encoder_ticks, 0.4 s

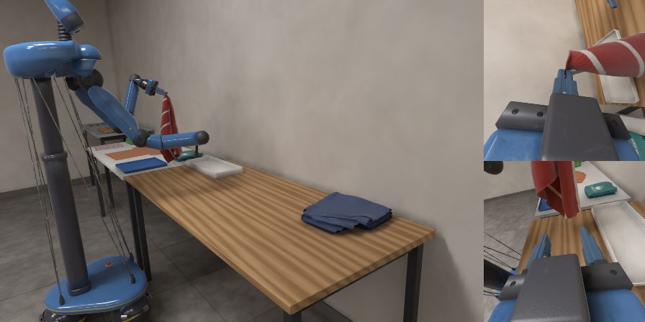R joints 20 27 65 75 -110 -94, 567 -181 254, 1 97 -26, 100 -1 0, 55. L joints 4 31 130 48 -103 -106, 570 92 541, 59 -68 -43, -29 33 -90, 2. Torso joints 781. Base. Camera -268 -2030 628, 53 81 -24, 83 -56 -5
2281,2357,2783,2897,800,984,55,2098,2396,3522,2593,875,840,2,781,0,0,2048

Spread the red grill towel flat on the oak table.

2279,2356,2791,2900,800,990,55,2143,2423,3427,2763,857,736,0,781,0,0,2048
